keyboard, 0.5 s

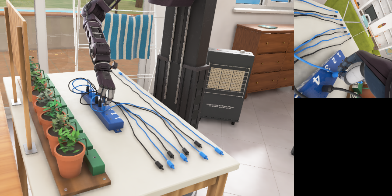R -123 470 999, -19 97 -16, 59 -2 -81, 0, tips 12 36 102, 20 47 105, 8 52 106, -9 36 47, -18 35 43. Base. Camera 536, 4 40 92, 100 -9 0

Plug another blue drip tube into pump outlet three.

> a1 f1 w3 x1 thumb 0 -3 2 index 0 2 1 middle 0 2 2
